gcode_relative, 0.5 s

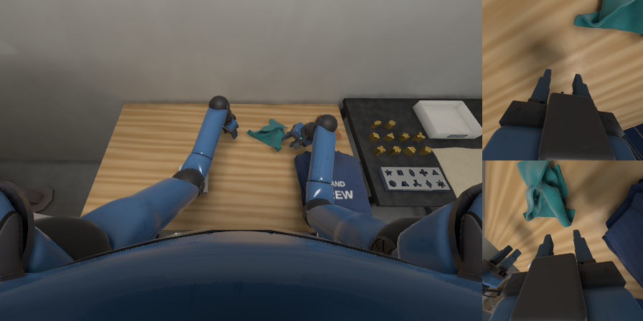R 575 -222 926, 27 38 -89, -45 -76 -46, 42. L 627 51 914, 14 -14 -98, -64 -77 2, 45. Base. Head 0 63. Camera 93 0 1663, 46 0 -89, 0 -100 0

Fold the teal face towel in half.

T1 G91 G1 X25.3 Y-8.9 Z0.8 A10.7 B0.0 C-14.6 S38.9
